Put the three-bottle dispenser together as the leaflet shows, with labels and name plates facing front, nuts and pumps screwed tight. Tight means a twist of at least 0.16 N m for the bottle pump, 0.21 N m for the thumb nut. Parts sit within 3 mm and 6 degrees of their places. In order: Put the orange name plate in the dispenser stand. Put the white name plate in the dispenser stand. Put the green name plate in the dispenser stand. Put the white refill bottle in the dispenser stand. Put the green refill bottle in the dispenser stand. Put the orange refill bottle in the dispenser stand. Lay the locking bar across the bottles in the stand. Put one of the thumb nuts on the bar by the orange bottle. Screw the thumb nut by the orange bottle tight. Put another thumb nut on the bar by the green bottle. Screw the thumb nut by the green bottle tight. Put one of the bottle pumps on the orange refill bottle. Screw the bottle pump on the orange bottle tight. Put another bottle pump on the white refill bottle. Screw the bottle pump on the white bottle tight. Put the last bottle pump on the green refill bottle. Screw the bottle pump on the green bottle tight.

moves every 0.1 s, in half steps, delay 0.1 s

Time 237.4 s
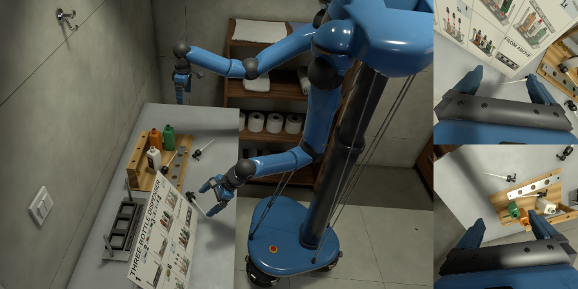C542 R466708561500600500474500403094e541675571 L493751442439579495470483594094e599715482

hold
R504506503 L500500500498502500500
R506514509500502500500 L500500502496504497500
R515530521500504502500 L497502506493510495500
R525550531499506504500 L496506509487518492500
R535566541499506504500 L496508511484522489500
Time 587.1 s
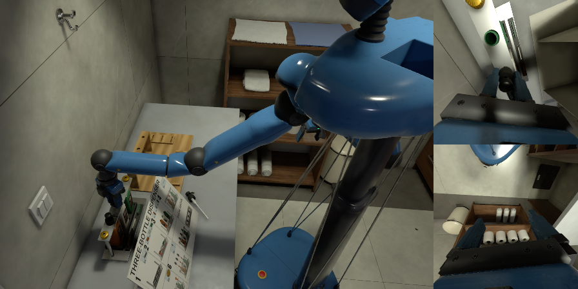C542 R617758548486597520403491477094e670711471 L408749439500600500577500436031e488692441

L500502500500602500500
L502502499500602500500
L502502499500602500500
L500502500499602498500
L500502500499602498500
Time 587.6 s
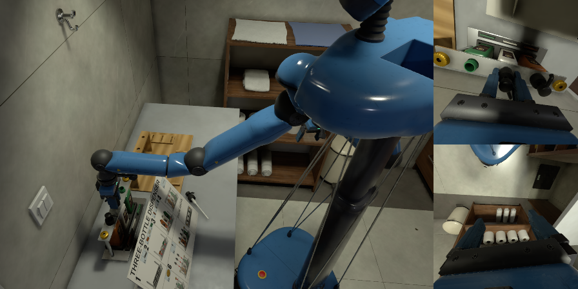C542 R617758548486597520403491477094e670711471 L408749439499600500490500401031e488692441

L500502500500602500500
L500502500500602500500
L500502500500602500500
L500502500500602500500
L500502500500602500500
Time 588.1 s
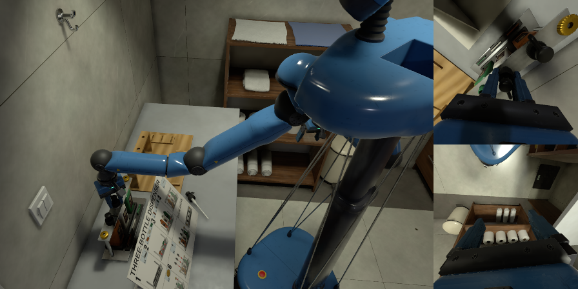C542 R617758548486597520403491477094e670711471 L408749439500600500417500445031e488691441

L500502500500602500500
L500502500500602500500
L500502500500602500500
L500502500500602500500
L500502500500604500500
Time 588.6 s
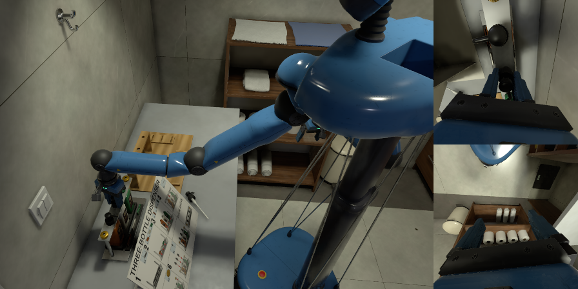C542 R617758548486597520403491477094e670711471 L408749439500600500412500547031e488691441

L500502500500604500500
L500502500500594500540
L498502501500558500540
L498502501500520500540
L498498501500502500540
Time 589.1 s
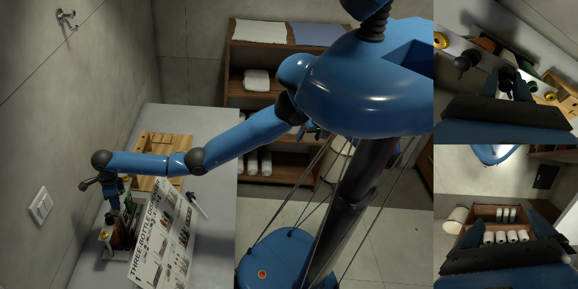C542 R617758548486597520403491477094e670711471 L408749439500600500477500597041e488692441

L500498500500500500528
hold
hold
hold
L499498498500492500500
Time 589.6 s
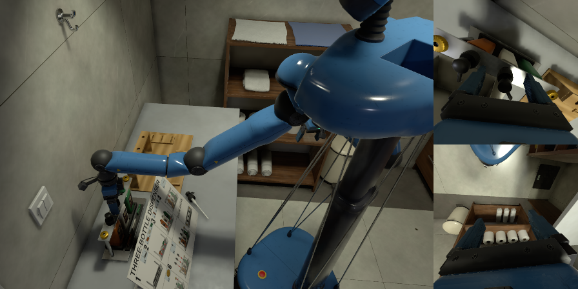C542 R617758548486597520403491477094e670711471 L408749439500600500478500598083e488691441

L499488498500456500500
L500480500500418500500
L501486502500400500500
L500494500500396500500
L500498500500396500500
